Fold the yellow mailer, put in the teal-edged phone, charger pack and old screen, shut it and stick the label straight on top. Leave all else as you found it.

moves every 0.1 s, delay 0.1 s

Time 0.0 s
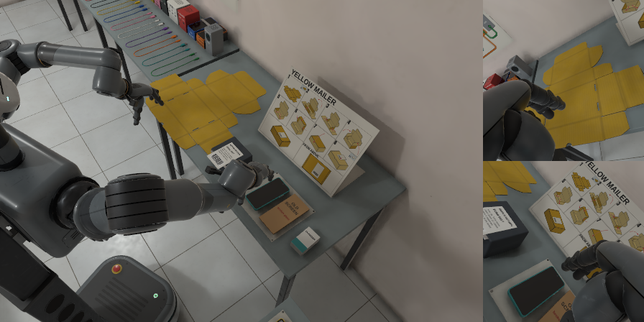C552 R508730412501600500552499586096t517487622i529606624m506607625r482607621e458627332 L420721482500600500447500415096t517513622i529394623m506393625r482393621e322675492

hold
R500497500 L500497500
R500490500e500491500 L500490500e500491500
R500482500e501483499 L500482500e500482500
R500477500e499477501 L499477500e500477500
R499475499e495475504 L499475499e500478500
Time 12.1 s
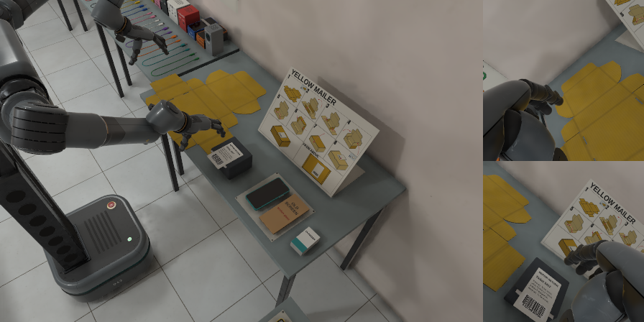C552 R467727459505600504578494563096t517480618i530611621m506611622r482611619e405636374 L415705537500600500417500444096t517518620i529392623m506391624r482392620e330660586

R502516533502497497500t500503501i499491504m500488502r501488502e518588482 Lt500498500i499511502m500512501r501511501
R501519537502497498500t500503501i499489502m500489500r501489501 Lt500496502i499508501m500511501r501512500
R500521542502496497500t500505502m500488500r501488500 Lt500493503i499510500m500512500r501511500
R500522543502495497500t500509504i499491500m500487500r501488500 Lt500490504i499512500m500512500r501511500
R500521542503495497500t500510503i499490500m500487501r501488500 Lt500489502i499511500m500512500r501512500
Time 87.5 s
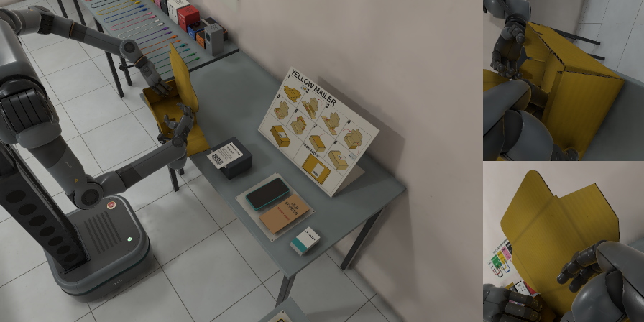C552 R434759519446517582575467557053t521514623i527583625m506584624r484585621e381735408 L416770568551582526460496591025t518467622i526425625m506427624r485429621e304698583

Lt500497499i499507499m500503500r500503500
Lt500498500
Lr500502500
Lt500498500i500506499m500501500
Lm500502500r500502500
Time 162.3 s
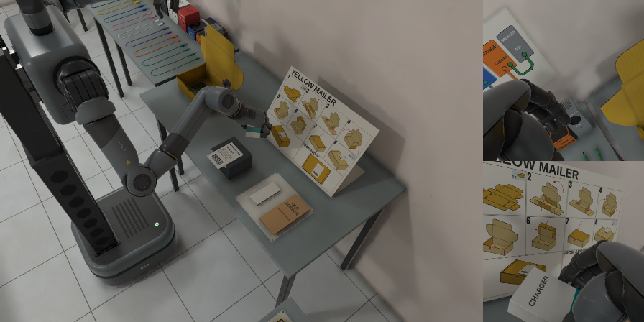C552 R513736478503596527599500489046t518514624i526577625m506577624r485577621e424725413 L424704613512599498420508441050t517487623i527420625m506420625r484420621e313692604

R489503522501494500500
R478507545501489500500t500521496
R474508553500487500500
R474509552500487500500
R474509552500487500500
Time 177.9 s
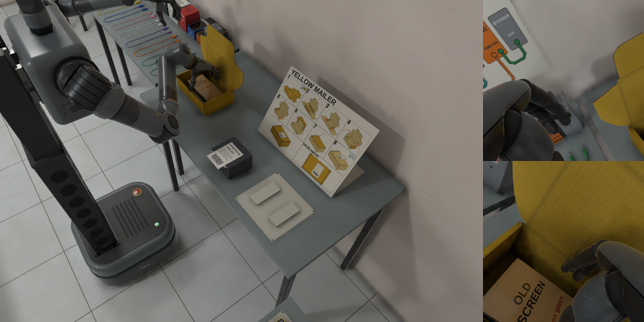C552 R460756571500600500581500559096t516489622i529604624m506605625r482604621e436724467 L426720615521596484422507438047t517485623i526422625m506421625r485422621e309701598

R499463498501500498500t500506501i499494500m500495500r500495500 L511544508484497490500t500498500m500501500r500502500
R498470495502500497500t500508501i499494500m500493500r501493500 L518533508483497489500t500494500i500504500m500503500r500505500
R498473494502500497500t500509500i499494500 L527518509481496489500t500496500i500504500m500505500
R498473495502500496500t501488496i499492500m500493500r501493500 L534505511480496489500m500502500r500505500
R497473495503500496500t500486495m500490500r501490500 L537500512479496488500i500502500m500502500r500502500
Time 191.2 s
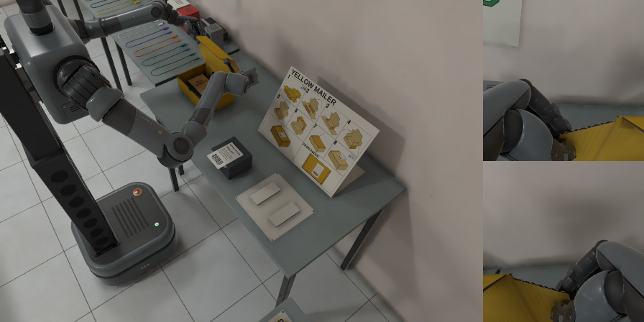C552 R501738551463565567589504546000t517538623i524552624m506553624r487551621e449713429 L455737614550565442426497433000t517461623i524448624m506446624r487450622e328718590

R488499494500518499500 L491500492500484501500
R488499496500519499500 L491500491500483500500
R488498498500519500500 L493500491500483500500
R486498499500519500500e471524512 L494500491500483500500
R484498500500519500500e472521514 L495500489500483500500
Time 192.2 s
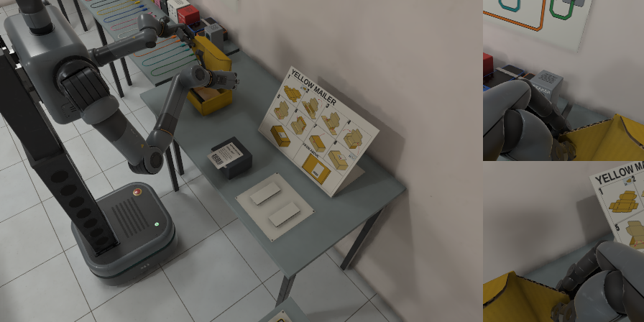C552 R489738548512567573598502483000t517539623i524553624m506553624r487551621e422734439 L448737607572566481477498403000t517461623i524447624m506446624r487451621e326735563

L501499487500492500500
L502500494500498500500
hold
Li499515493m500504498
hold
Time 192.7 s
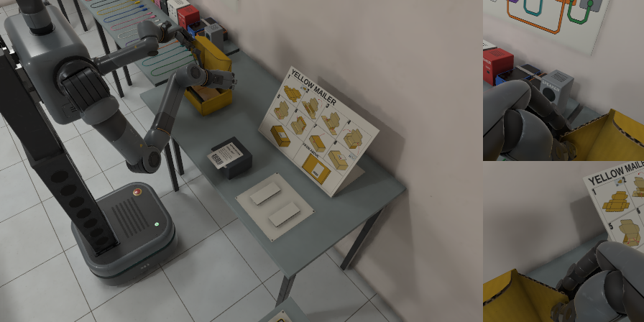C552 R488738548514567573598502479000t517539623i524553624m506553624r487550620e421735440 L447737603575566492490498400000t517461623i524447625m506447624r487453620e329738555

R499499502
R498499502t502515494i499490496m500496498r500499500 L501500496t501484494i499511496m500503499r500501499
R492497503500501500500t501505499i500497499m500499500r500499500 L500500492499499501500t500494499i500504499m500501500r500501500
R486497503500503501500t500499500i500501500m500501500r500501500 L498499487499498501500t500501500i500499500m500499500r500499500
R483497503500504501500t500499500i500501500m500501500r500502500 L498499484499498501500t500501500m500499500r500498500
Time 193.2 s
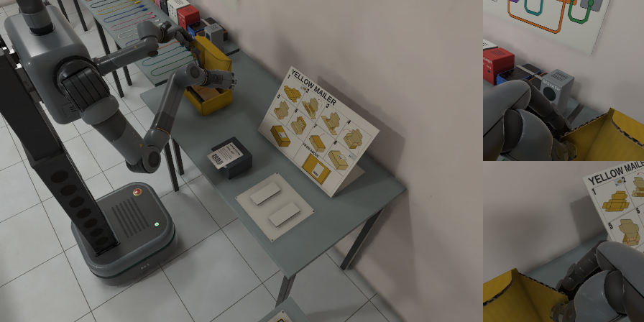C552 R487738548515567573598502478000t518538623i524554624m506553624r487549620e420735440 L447737602574566492491498400000t517461623i524445625m506447624r487453620e329738554

R482497503500504500500t500501499i500498499m500500499r500501500 L499499484500498501500t500499499i500502499m500501499r500499500e500502494
R484498506500503500500t500500499i500498499r500501500 L502499485500498500500t500499499i500503499m500500499e500501499
R486498510500502500500t500498500i500499499m500503500r500503500 L505500485t500501500i500501499m500498500r500498500e501500502
R488498512t499492500i501506499m500510501r499510500 L507500485500500500500t499508500i501492500m500490501r499490501e503499504
R488498513t499496500i500501498m500506501r499508501 L508500486t499503500i500500498m500495501e504499505
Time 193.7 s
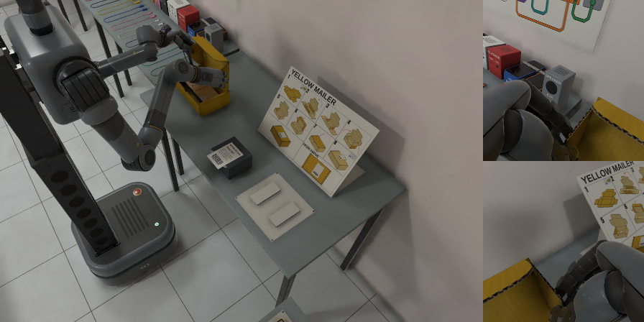C552 R479738550520567571596503471008t518534623i525561626m506555624r487553620e415737445 L447736594574567495496497400007t518466624i525439626m506445623r487451620e330739552

R490499513t499491500i500504498m500508501r499511501 L509500487t499508499i500497497m500492500r499487501e506499503
R492499514t500496500i500500498m500504500r499506501 L510500488t500502500i500502497m500497500r499492500e508500501
R492499516t500496500i500502498m500505500r499507500e510497509 L512500489t500504500i500497498m500494500r499492500e509499503
R494500515t500500501i500500499m500503500e517494506 L511500491e508498506
R498501509e512496503 L507501495r500497500
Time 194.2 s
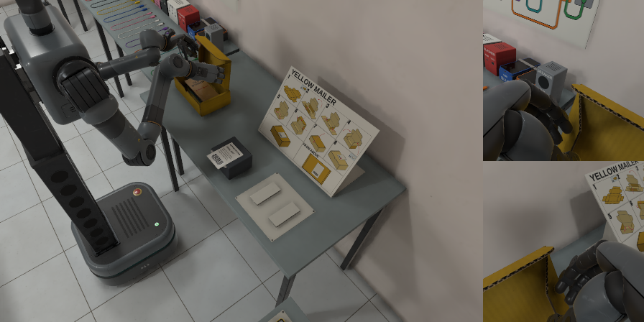C552 R474737557520567571596503471024t517526623i526568623m506565624r486566621e418736450 L452736588574567495496497400023t517472623i525432623m506435624r486435621e333738553

Ri500499501m500501500e504499501 Li500501500
L501500499i500501501
R499500501500500500500i500498501 Li500502501
R500500501
R501500499t500499499i500499500m500502500r500501500 L499500501t500501500i500501500m500498500r500498500
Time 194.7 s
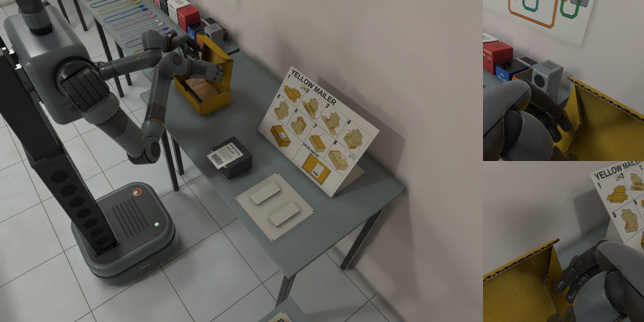C552 R474737559520567571596503471025t517527624i526569624m506567625r486568621e419736450 L453736587574567495496497400025t517474623i526431624m506433624r486433621e334738554

R503500490 L491500507
R506500480t500498500i500501500m500502500r500502500 L483500513t500502500i500499500m500497500r500497500
R511500477500498500500t500498500i500502500 L483500518500502500500i500498501
R515500480500496500500t500497500i500503500m500502500r500502500e506496477 L486500521500504500500t500503500i500497501m500498500r500498500e483496513
R514501480500495501500i500503500 L486501520499504500500e482495514
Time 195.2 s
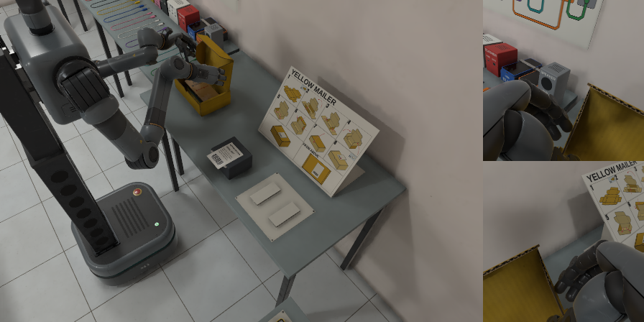C552 R477737551518567572596503473028t517525624i526569624m506569625r485570621e420736441 L447736593574567494494497400029t517475623i526430625m506430624r485430621e327737557

R510500479500496501500t500497500i500503500m500503500r500502500 L483500516499504500500t500503500i500498500m500498500r500498500
R504499476500497500500m500502500r500502500 L479499512500503500500
R502498475500497499500t500497500i500502500m500503500r500503500 L477498510501504500500t500503500i500498499m500497500r500497500
R509498482500490497500t500497500i500502500m500503500r500503500 L486497514503511499500t500503500i500497499m500497500r500497500
R517497491500481495500i500502500r500503500e520481468 L497497520505519498500i500497500
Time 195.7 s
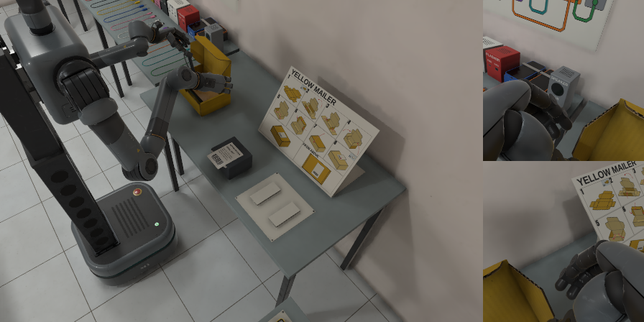C552 R481737539512567573598503481036t517521623i526573624m506573625r485573621e420733427 L437736601573567487485498401036t517479623i526428624m506427624r485427621e314734562

R522497494500477494500t500496500i500504500m500503500r500504500e528474467 L503497523506522497500t500504500i500496500m500496500r500497500
R523496495501477494500t500497500i500503500r500502500e530470470 L504496523506523497500r500497500
R522495494501477493500t500495500i500504500m500504500r500504500e533465473 L502494522506524497500t500505500i500496500m500496500r500496500
R520495494502477493500t500498500i500502500m500502500r500502500 L502493520506523496500t500503500
R515495498505479491500t500497500i500503500m500503500r500503500 L504494515507520493500t500503500i500497500m500497500r500497500
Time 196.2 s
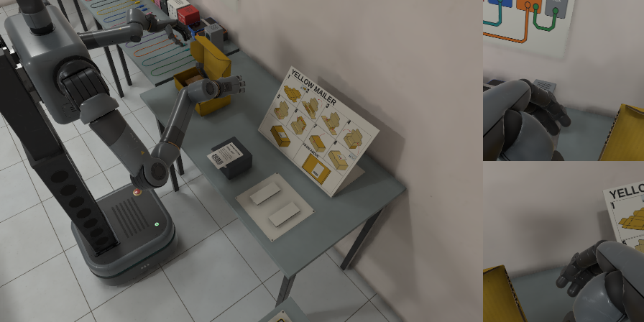C552 R491735536491566574598492520044t517516623i526577624m506577625r485577621e434720414 L438734610567566467449509415045t517484623i526423624m506422624r485423621e306720581

R510496503507483489500r500502500 L506496508507517490500t500502500r500497500
R506497505509486489500t500498500i500502500m500502500r500502500 L507497503507515488500
R502497506509488490500 L507497500507512487500
R501498506509489490500t500499500i500501500m500501500r500501500 L507498499506510488500t500501500i500499500m500499500e516446531
R501498506509490490500t500499500m500501500r500501500 L506498502506510489500e522447528
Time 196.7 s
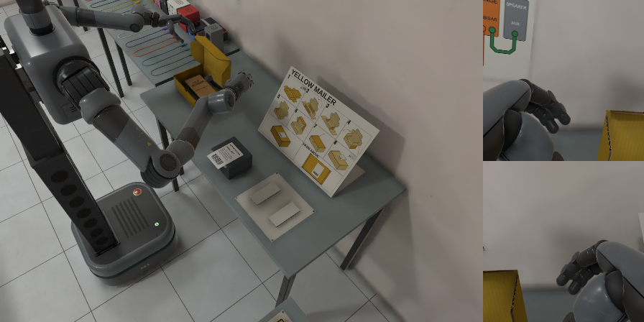C552 R495732538479560577583469547050t517513623i527580624m506580625r484580621e444707410 L441731613566559454429532438051t517487623i527420624m506420624r484419621e306698599

R502499506509490491500 L504497505506509489500e522468517
R502499507510489491500t500499500i500501500m500501500r500501500 L506498500506511488500t500501500r500499500
R501497509511487489500 L508498498507513485500
R501497510512485486500t500499500i500501500m500501500r500501500 L510497496508515484500t500501500i500499500m500499500
R502497510512485486500 L511497496509516484500
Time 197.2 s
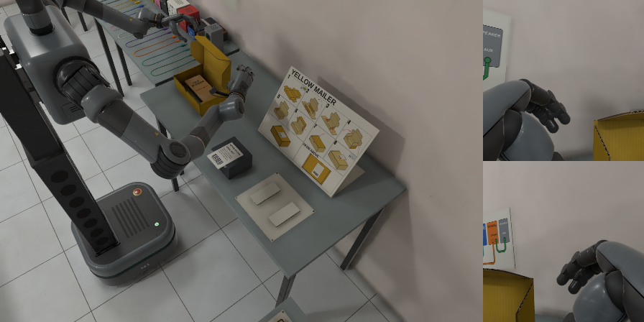C552 R495730543471548583560442555053t517512623i527581624m506582625r484582621e454700418 L445730613569548446429559461053t517488623i527419624m506419624r484418621e321685608

R502497510513485487500t500499500i500501500m500501500r500501500 L511497497509516483500t500501500i500499500r500499500
R501497510513484487500 L511497497508515483500
R501497511512484486500t500499500i500501500m500501500r500501500 L511497497508515484500t500501500i500499500m500499500
R501496511513485486500 L511497498508516484500
R501496509511487489500 L509497498507513486500
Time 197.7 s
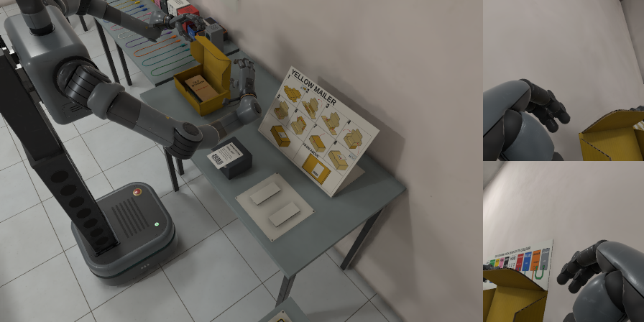C552 R496729548460538583528419551055t516511623i527582624m506583625r484583621e459701434 L451728611566538435443581490055t516489623i527418624m506418624r484417621e337692607

R500498505 L505498499504507492500
R499499501501498499500 L500498500
L498498499
R499498499
R501500500500500500500
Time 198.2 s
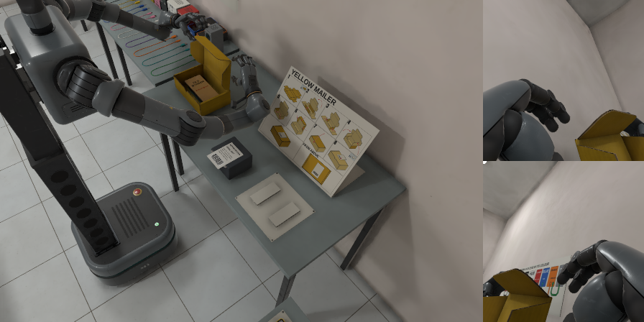C552 R495727550454534582514412545055t516511623i527582624m506583625r484583621e460702445 L453727610562534429453588502055t516489623i527418624m506417624r484417621e348696604

hold
R500500500 L501501501
hold
hold
hold
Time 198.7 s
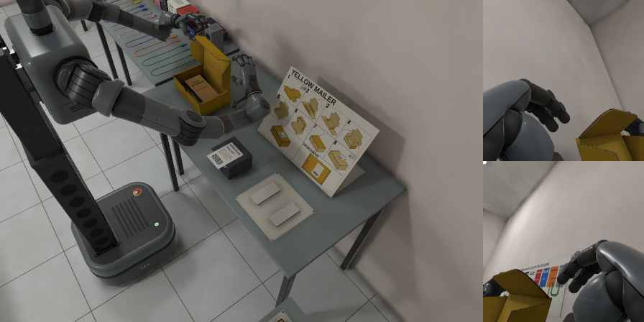C552 R496727550454534582514412545055t516511623i527582624m506583625r484583621e460702445 L453727611562534430453588502055t516489623i527418624m506417624r484417621e349696603

hold
R497500502497503502500 L500500498499497504500
R493500503494507505500 L500499495497495507500
R491499502493508505500 L498498493497494508500
R490499502493507505500 L498498493497494508500
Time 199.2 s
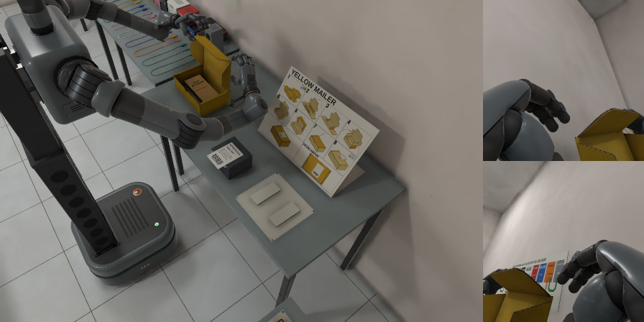C552 R495728551456537582520415548055t516511623i527582624m506583625r484583621e460702440 L454727610563536431448586498055t516489623i527418624m506417624r484417621e345694605

R491499504493507505500 L499499493497495508500
R492500505493507505500 L501500493498495509500
R492499506492506505500 L502499492498494509500
R491499507491504505500 L502499490498494508500
R489499512490502503500 L505500486498496507500
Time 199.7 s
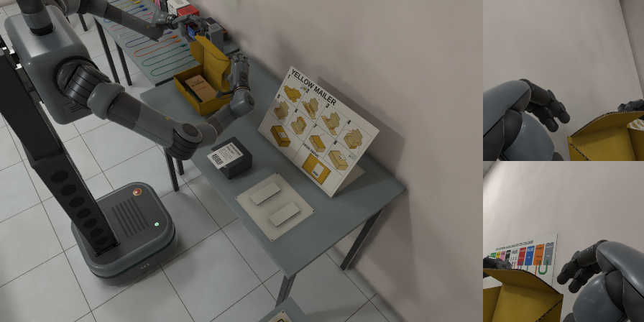C552 R490728554463545581534425557056t516511623i527582624m506583625r484583621e458701430 L454727606563543436436576488055t516489623i527418624m506417624r484417621e334690608

R487500516489499500500t501500500 L508502483499497506500e497496501
R490501513488494496500 L505506488500499501500t501500500
R492504507489489493500 L499510494501502496500
R491505499496489493500 L493510494502505492500
R489506493504492493500 L489508492503508488500
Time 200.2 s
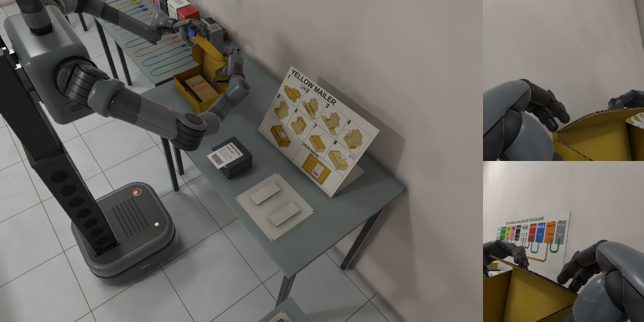C552 R484729559460561568528437573056t517511623i527583624m506583625r484583621e463691433 L455729599563546437432572485056t517490623i527418624m506417624r484417621e333690608

R486508490509493493500 L487507491504509487500
R485509490510492493500 L488507490504510487500
R486510492509492493500 L489508491504510488500t500500501
R487510493508492493500i500496501 L490509492504510488500i500500501
R487511493508491493500 L490509493504511488500
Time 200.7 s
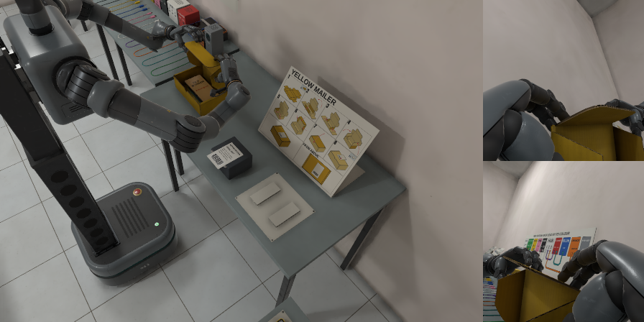C552 R477732555458558570508425566057t517510623i527585624m506583625r484583621e461695432 L449733594562536430450586501056t517490624i527417624m506417624r484417621e337696605

R487512493507491493500i500495500 L490509493504510490500t500499500
R487512494505493494500 L491509493505509492500t500498500i500502500r500504500
R488512495503495495500i499494500 L492509493504507494500t500493499i500504499m500502500r500505500
R489511495502496496500 L493508494504506496500t501489499i500507499m500503500
R490511495501496496500i499494500 L493509494504506496500t501492499i500505500
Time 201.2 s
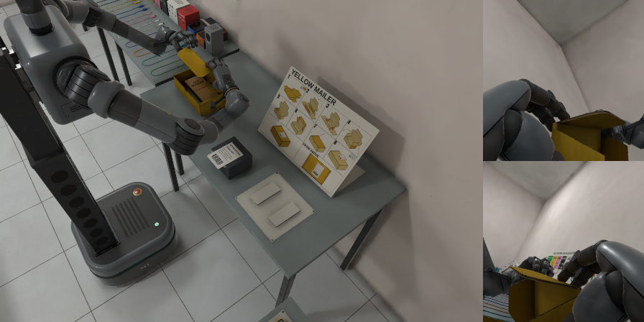C552 R471736550455554571490418557058t517510623i527585624m506583625r484583621e460699433 L443737590555532423467593515055t517488624i527416625m506418624r484420621e344701602

R489513494500495496500i499494500 L490513492507508496500i500506500m500503500r500503500
R489515494499495496500i499494500 L488516492510509497500t500498500m500503500r500504500
R490516494498495495500 L489516493512508499500t500501500i500505500m500502500
R491515493496496494500t500501501 L490514495513506502500t500502500i500503500
R491513492494497493500 L490511496514502505500t500503500
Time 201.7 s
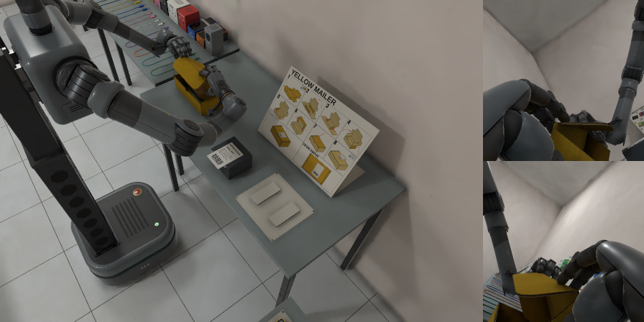C552 R464743546453559566477420555056t517510623i527581625m506583625r484583621e460699432 L436745586546543422477590536046t517482623i527419625m506422624r485425621e346700602

R492512493493498493500i500498500 L491509497513498508500
R493512494492499494500t500502500 L491507499512496509500i500502500m500500501
R494511494491500494500i500499500 L491503500511496509500t500505500i500498500m500495500r499491500
R496507496494501496500i500501500 L490483504507497506500i500497500m500495500e480471512
Rt500500499 L490464507502498503500
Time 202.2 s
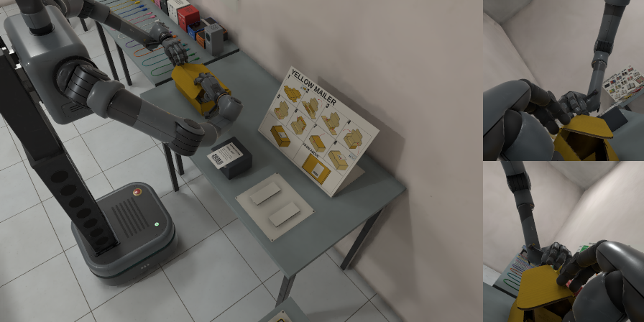C552 R461750543460572556467431564054t517511624i527580625m506584625r484583621e461695430 L431749585541564435464577553049t517485623i527420625m506420625r485424621e337692607

Rm500498500 L494467503500492504500i500499500m500499500
Rt500499500i500501500 L499481496500485507500i500501500m500501500
Rt500499500i500502500 L501490492500480509500
Rm500497500 L503494491500478511500r500501500
L503495490500477511500
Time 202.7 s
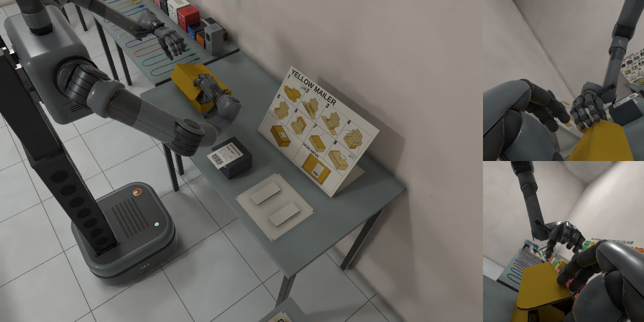C552 R460750542461573556467432566056t517511624i527582625m506585625r484583621e461695429 L429737585545570445445570545055t517489623i527418625m506417625r484417621e322678610

Rm500497500 L504495490500477510500t500498500
L504496490500477511500t500499500i500501500m500501500
Rm500496499 L504496489500477511500t500499500r500501500
L504497488500479511500
L503497490500480510500e476549479
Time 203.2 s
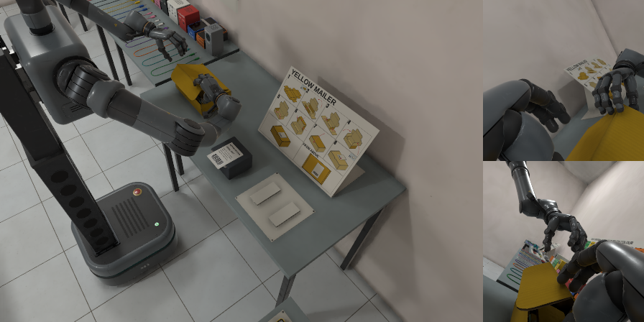C552 R460750542461573556467432566056t517511624i527583625m506584625r484583621e461695429 L432734580548580465418555514054t517488623i527418625m506418625r484418621e308676606

L504496492501479510500
L505496493501477511500t500499500i500501500m500501500r500501500
L505495492501476511500
L506495492501477511500m500501500
L506495491500477511500i500501500
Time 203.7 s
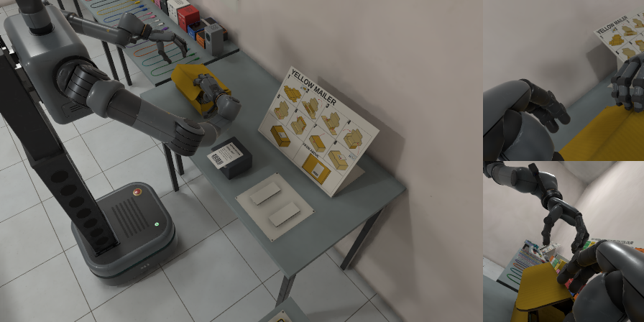C552 R460750542461573556467432566056t517511624i527583625m506583624r484583621e461695429 L433733575540590484410537478052t517488623i527419625m506419625r484419621e303702595

Rm500497500 L507496490500477511500t500501500i500499500m500499500r500499500
L511501485503483511500t500502500i500498500m500498500r500498500
L516509479507493511500t500501500i500499500m500499500r500499500
L522517471510503512500t500505500i500495500m500495500r500495500
Rm500498500 L525523466511510512500
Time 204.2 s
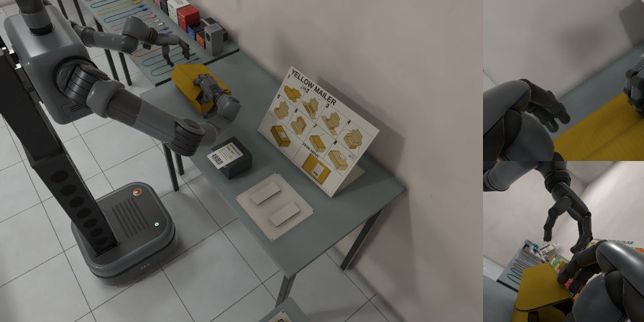C552 R460750542461573556467432566056t517511624i527583625m506583624r484583621e461695429 L437733569524597499416520450054t517488623i527418625m506418625r484418621e324717591

L519517475509510508500
L508507490
L500501498
hold
hold
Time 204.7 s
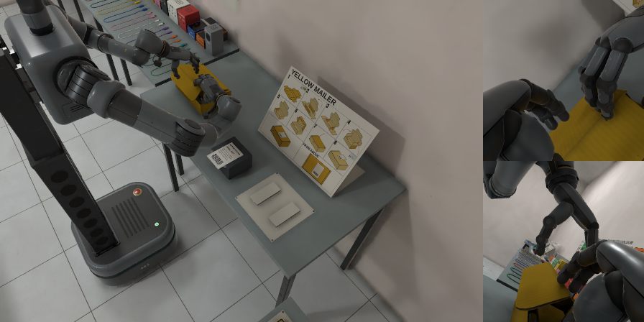C552 R461750542461573556467432566056t517511624i527583625m506582625r484583621e461695429 L445740559512599509409515462063t517493623i527414625m506414625r484414621e339719589

Rm500499500
hold
L500499499
Rm500499500
hold
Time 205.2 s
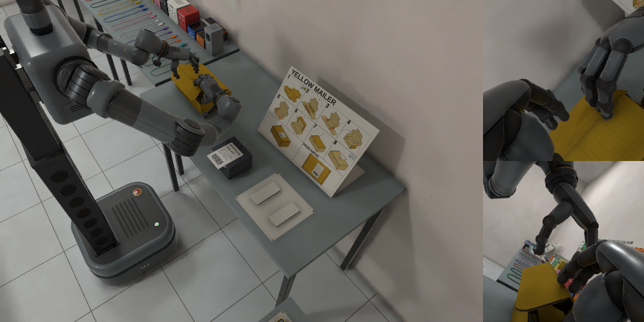C552 R460750542461573556467432566055t517511624i527583625m506582625r484583621e461695429 L444740559513599509409515462063t517493623i527414625m506414625r484414621e339719589

Rm500500501
Rm500501500
L501502501t500499500i500501500m500501500r500501500
L504508504500499500500
L507512506500498500500t500497500i500503500m500503500r500503500
Rm500499500 L505510505t500495500i500501500m500501500e501499501
R501494498 L502507502501500499500t500499500r500501500
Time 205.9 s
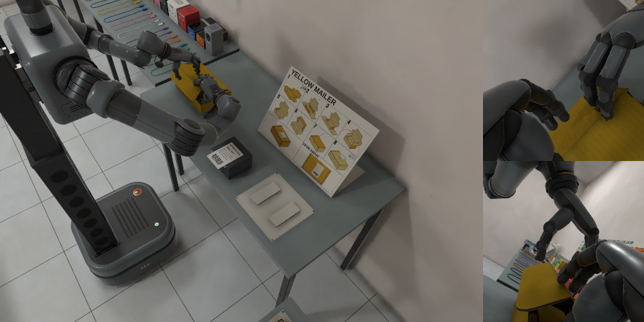C552 R460750542461573556467432566056t517511624i527583625m506583625r484583621e461695429 L446743561513599509409515461060t517492623i527415625m506415625r484415621e339719588

R504476494 L501505501502500498500t500496500i500505500m500505500r500504500
R508465493499502502500t500502500i500499500r500497500 L500504501t500492500i500504500m500503500
R513476502498510506500t500506500i500497500m500498500r501494500 L499502500500500499500t500500501i500501500m500501500r500501500
R515492513497518510500t501509500i500495500m500498500r500498500 Lt500499500i500501500m500501500r500503500
R515502518496521513500t501500500i500499500m500499500 Lt500495500i500504500m500502500r500505500
